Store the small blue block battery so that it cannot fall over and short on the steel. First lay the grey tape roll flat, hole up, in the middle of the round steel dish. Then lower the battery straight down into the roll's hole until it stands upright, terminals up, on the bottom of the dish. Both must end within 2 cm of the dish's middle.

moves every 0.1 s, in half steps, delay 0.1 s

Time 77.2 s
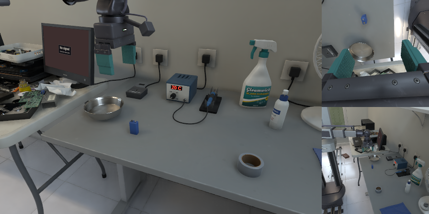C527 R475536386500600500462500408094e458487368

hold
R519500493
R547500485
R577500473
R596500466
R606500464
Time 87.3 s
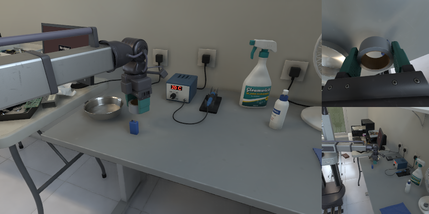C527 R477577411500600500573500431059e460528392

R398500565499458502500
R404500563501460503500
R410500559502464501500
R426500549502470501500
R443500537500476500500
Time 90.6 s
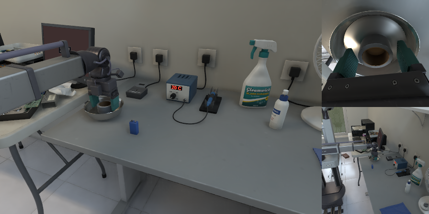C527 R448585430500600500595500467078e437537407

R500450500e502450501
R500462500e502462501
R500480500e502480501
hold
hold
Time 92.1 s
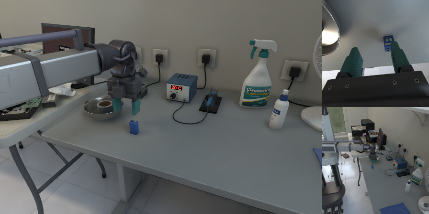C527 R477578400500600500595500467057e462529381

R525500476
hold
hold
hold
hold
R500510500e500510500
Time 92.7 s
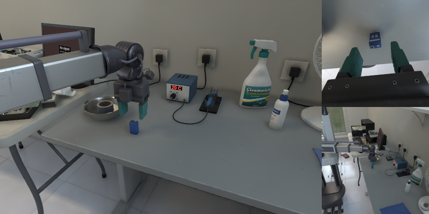C527 R480578397500600500595500467057e464529378

R500526500e500526500
R500542500e500540500
R500546500e500546500
R500536500e500536500
R500518500e500520500
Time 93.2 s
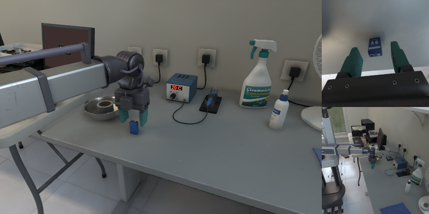C527 R480586397500600500595500467057e464538378

hold
hold
R500500500
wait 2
R500500500500500500460
R500500500500500500460
R500500500500500500460
hold
R500500500500500500460
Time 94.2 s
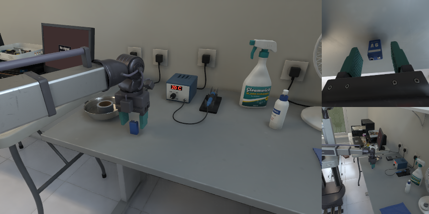C527 R480587397500600500595500467051e464538378

hold
hold
hold
hold
hold
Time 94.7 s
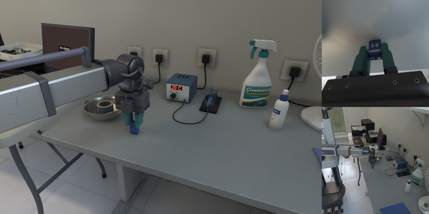C527 R480587397500600500595500467025e464538378

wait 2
R500496500
R500484500e500484500
R500464500e500468500
R500448500e500454500
R500442500e500450500
R500444500e500452500
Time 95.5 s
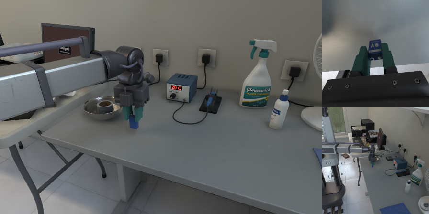C527 R480579397500600500595500467025e464530378

R500450500e500452500
R500466500e500466500
hold
hold
hold
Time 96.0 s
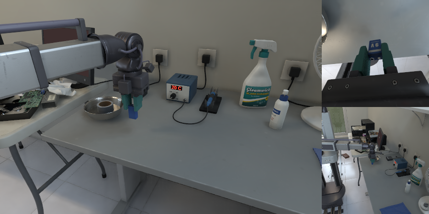C527 R480572397500600500595500467025e464523378

hold
hold
R479500521
R457500544
R436500565
R428500572
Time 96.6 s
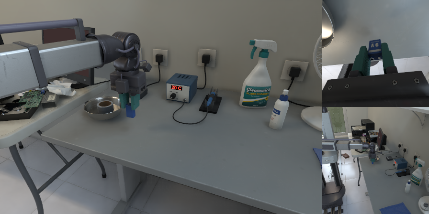C527 R475572403500600500594499467025e458523385

R424500577
R423500578
R422500580
R425500577
R439500564
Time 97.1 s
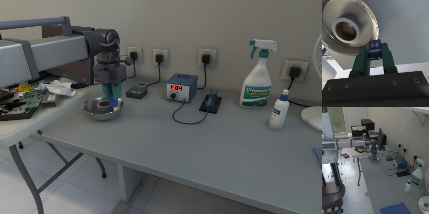C527 R456572422501600500594499467025e443523402

R453500547
R475500526
hold
R499500502
hold
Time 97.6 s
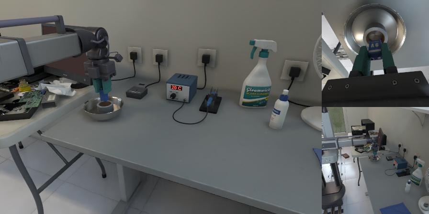C527 R448572430500600500595500467025e438523407

hold
R500504500
R500518500e502518501
R500536500e502534501
R500550500e502546501
R500552500e502550501
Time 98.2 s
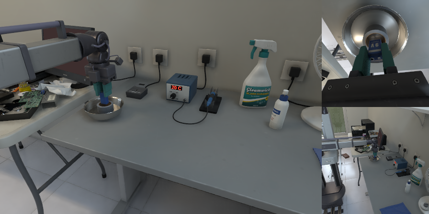C527 R448578430500600500595500467025e438529408

R500542500e502544501
R500524500e502526501
hold
hold
hold
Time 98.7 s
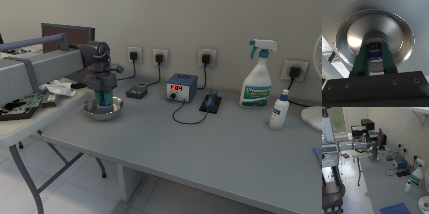C527 R448583430500600500595500467025e438535408

hold
R500500500500500500529
hold
hold
hold
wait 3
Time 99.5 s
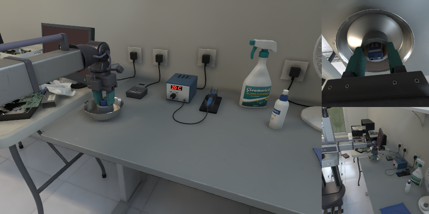C527 R448583430500600500595500467052e438535408

hold
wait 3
R500490500e500490500
R500474500e500474500
R500454500e502460501
R500442500e500452500
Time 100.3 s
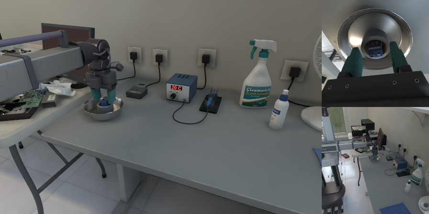C527 R448579430500600500595500467054e438530408

R500436500e500450500
R500438500e500452500
R500440500e500452500
R500438500e500452500
R500444500e500452500
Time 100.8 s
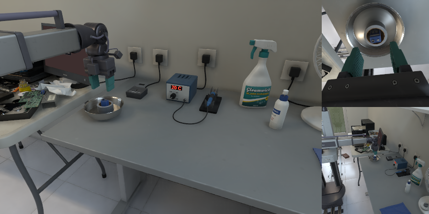C527 R448566430500600500595500467054e438518408

R500458500e500458500
R500476500e500476500
hold
hold
hold
